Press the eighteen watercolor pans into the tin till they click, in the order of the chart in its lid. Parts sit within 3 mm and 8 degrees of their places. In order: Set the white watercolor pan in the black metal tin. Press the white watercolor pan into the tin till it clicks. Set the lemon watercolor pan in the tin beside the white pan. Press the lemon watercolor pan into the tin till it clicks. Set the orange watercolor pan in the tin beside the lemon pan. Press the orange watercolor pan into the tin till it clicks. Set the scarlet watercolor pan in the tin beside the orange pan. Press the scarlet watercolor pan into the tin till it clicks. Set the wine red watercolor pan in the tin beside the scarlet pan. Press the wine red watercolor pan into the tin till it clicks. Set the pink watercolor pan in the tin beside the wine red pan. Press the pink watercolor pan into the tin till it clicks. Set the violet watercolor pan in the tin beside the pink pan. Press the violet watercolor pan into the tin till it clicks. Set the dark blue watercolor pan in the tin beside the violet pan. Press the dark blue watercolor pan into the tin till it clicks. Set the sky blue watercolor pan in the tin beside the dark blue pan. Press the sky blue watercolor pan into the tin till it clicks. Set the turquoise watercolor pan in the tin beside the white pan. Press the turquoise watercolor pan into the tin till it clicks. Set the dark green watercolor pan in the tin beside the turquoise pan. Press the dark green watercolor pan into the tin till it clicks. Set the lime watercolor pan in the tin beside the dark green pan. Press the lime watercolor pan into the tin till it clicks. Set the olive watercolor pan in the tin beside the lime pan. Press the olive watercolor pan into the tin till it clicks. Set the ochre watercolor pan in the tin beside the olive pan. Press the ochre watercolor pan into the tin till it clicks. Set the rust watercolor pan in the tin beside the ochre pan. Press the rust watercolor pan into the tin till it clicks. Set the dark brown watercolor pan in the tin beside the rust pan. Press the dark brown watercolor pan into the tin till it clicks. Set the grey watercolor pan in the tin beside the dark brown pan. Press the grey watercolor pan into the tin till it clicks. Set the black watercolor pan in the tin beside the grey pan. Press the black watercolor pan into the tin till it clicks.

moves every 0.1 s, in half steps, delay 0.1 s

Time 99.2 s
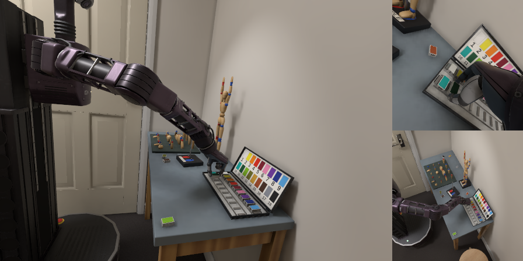C513 R529579416500600500596500527016t512519604i513557605m505538553r491536547l482535543e462502371

hold
hold
R500506500500502500500t501507499i501494499
R500514500500504500500t499500500i500499500
R500512500500504500500t500498500i500502500
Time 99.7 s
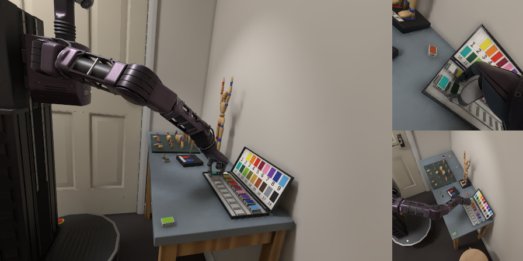C513 R529579416500600500596500527016t512519604i513557605m505538553r491536547l482535543e462502371

R500502500t500496500i500504500
R498484500t501494500i500507500m500499502r500500501l500500501e502486498
R492474499i500507500m500500505r500497503l500498504e501478490
R473476496t500498500m500500505r500498505l500499503
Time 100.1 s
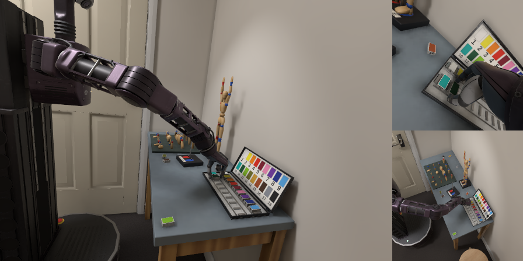C513 R529580416500600500597500525022t512515604i513561605m505538553r491536547l482535543e462502372

R456488492i500502500m500500505r500499503l500499505
R463500493m500500504r500500502
R479508497m500499504r500500502l501499503
R490524499m500499503l501499502
